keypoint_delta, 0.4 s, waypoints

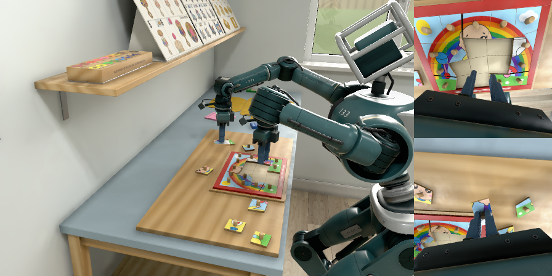R 71 542 1333, 0 100 0, -2 0 100, 11. L 213 547 1159, 0 100 1, 55 -1 84, 30. Base. Camera 1409, 1 38 93, 100 -2 0

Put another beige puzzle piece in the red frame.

R561500431514500516488500485 L475501376517501475480499520 B500500500
